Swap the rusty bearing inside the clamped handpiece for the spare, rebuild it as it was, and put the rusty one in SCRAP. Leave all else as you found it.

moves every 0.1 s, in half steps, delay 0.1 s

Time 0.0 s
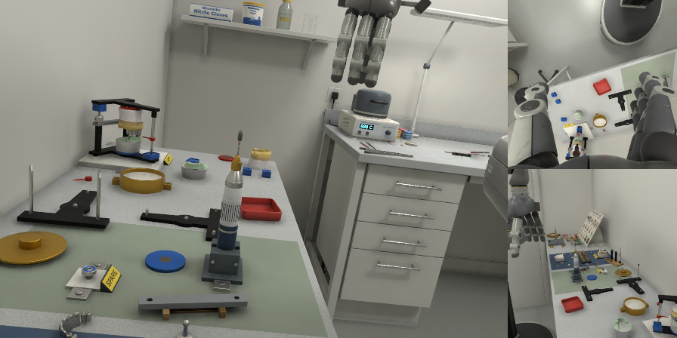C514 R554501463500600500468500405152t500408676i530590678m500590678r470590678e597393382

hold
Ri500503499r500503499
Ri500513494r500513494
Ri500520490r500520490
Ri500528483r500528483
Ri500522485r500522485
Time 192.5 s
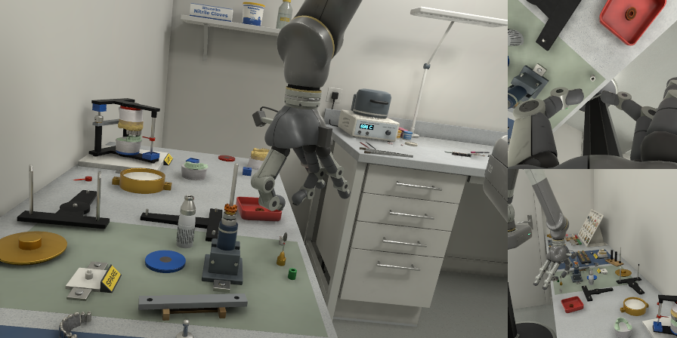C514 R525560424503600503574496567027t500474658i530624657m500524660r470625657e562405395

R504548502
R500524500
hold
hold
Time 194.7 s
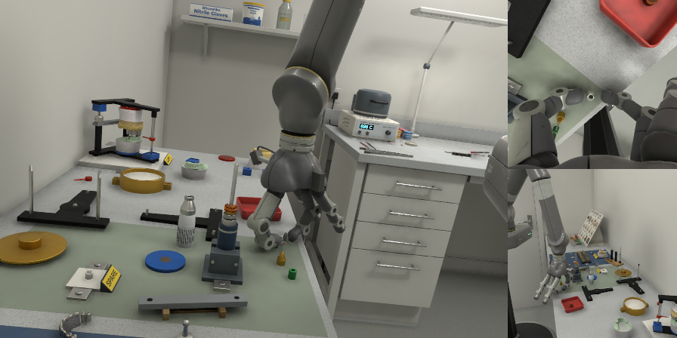C514 R526579426504600504575495566027t500474658i530624657m500524660r470625657e549417402

Rt500505500m500495500
Rt500504500m500495500
Rt500503500m500495500
Rt500503500m500495500
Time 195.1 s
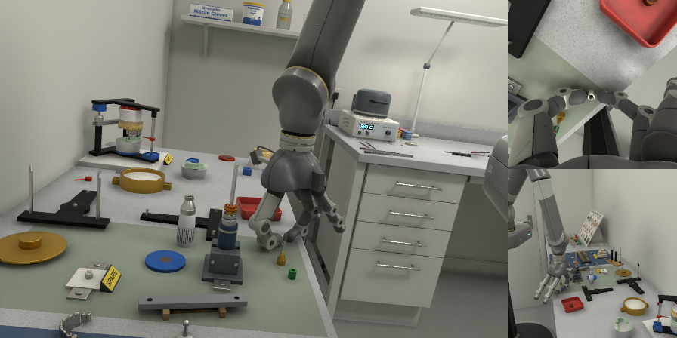C514 R526579426504600504575495566016t500479658i530624657m500518660r470625657e549417402

Rt500504499m500495500
Rt500504499m500495500
Rt500500499m500499499
Rt500500499i500495504m500498498r500495505
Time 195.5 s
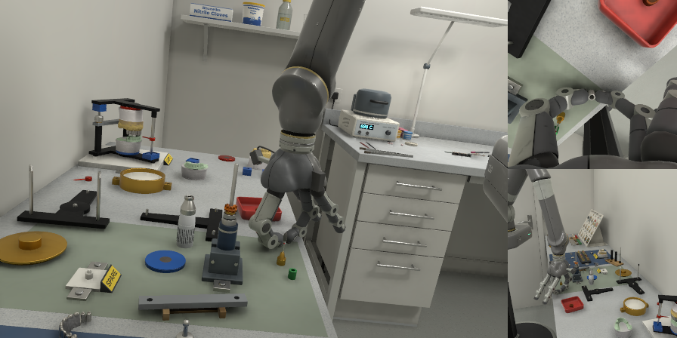C514 R526579426504600504575495566009t500482658i530624657m500514661r470625657e549417402

Ri500493506r500493506
Rt500502499i500493506m500496499r500493506
Ri500492506r500495504
Rr500495504
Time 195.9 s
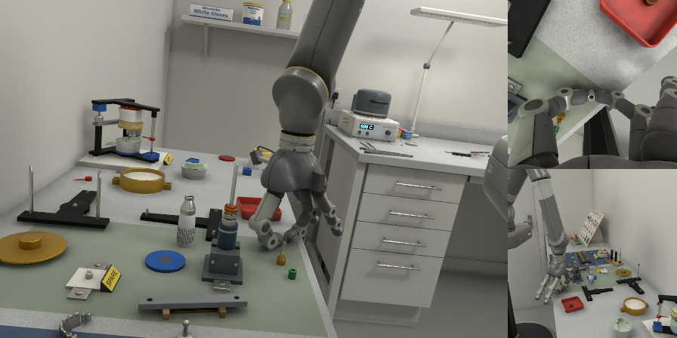C514 R526579426504600504575495566009t500481658i530619662m500513660r470619662e549417402

hold
R500498500i500497502
R500492500
R500488500
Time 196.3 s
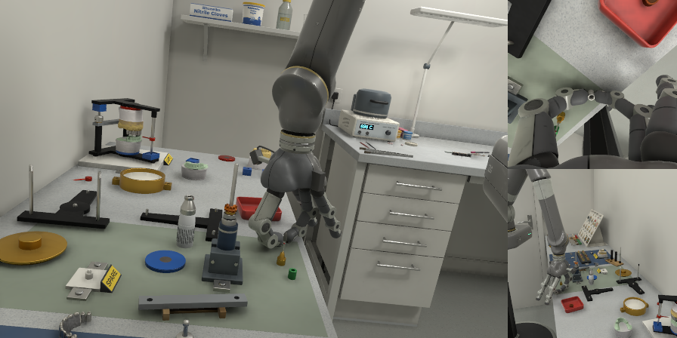C514 R526579426504600504575495566009t500481658i530612667m500513660r470614666e549417402

R500486500
R500472500e523480495
R497448496e539466483
R494428490500498500500
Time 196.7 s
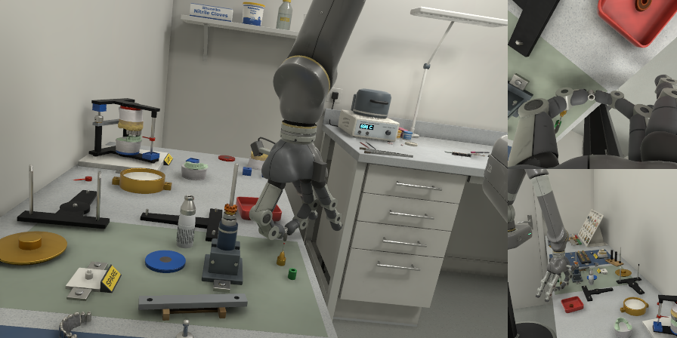C514 R526573426504600504575495566009t500481658i530611667m500513660r470614666e552414401

R487414482500494500500
R479410475498492499500
R472412469498492499500
R465418460498490499500
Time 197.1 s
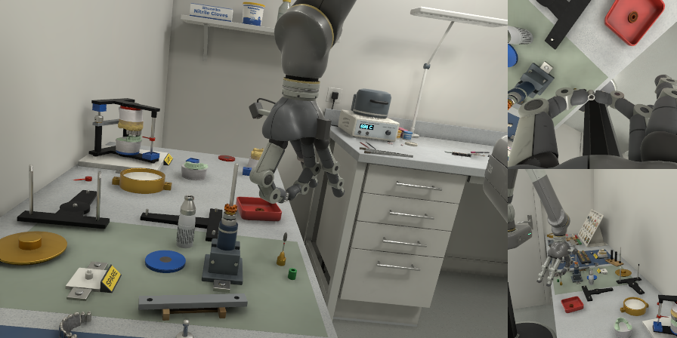C514 R522554421503600504572495569009t500481658i530611667m500513660r470614666e563403391

R459424450498490499500
R455432446498490499500
R452440442500490500500
R448448440500492500500
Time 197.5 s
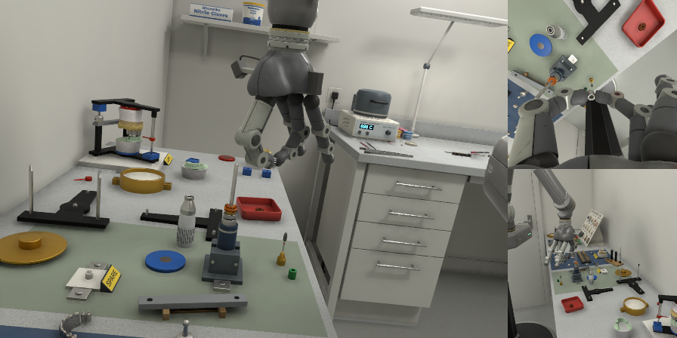C514 R513538411503600504567495574009t500481658i530611667m500513660r470614666e569396379

R444456435498492499500
R451472444498494499500
R464492458498496499500
R479502475
